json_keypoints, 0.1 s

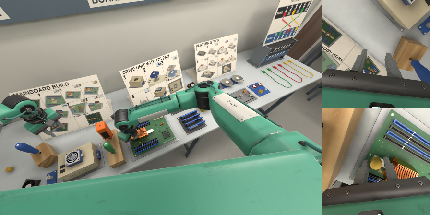R 426 123 899, 0 -1 -100, 83 -55 0, 33. L 467 478 1000, -1 1 -100, -75 66 1, 42. Base. Camera 128 -6 1581, 58 -8 -81, -13 -99 0
{"right": {"points": [426.3, 123.7, 1018.7, 404.2, 137.8, 898.5, 448.8, 108.2, 898.8]}, "left": {"points": [467.4, 476.6, 1119.9, 443.6, 498.0, 1000.2, 489.6, 457.1, 999.6]}, "base": [0.0, 0.0, 0.000]}

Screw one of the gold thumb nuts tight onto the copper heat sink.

{"right": {"points": [426.3, 123.4, 1018.7, 420.0, 131.6, 898.7, 432.8, 115.6, 898.7]}, "left": {"points": [467.5, 476.4, 1119.9, 443.6, 497.9, 1000.3, 489.7, 457.0, 999.6]}, "base": [0.0, -0.2, 0.000]}
